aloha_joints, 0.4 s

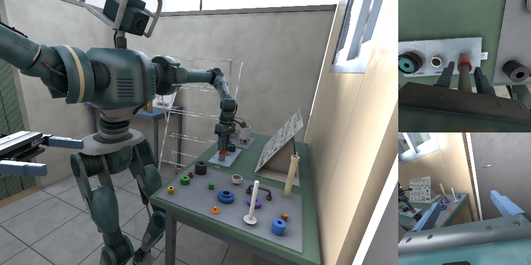R joints -2 125 -67 129 68 71 4, 321 -362 264, 82 57 -4, 57 -82 0, 110. L joints 99 76 -122 123 79 -68 41, 343 326 82, 0 -2 -100, -12 -99 2, 44. Torso joints 405. Base. Camera 759 -516 458, -53 79 -31, 82 57 7
[1.724, 1.327, -2.130, 2.145, 1.382, -1.193, 0.724, 0.40, -0.030, 2.184, -1.170, 2.256, 1.193, 1.244, 0.071, 1.00, 0.405, 0.000, 0.000, 0.000]

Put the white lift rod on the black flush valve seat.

[1.865, 1.339, -1.980, 2.197, 1.548, -1.416, 0.699, 0.40, -0.031, 2.182, -1.168, 2.254, 1.193, 1.242, 0.073, 1.00, 0.405, 0.000, 0.000, 0.000]
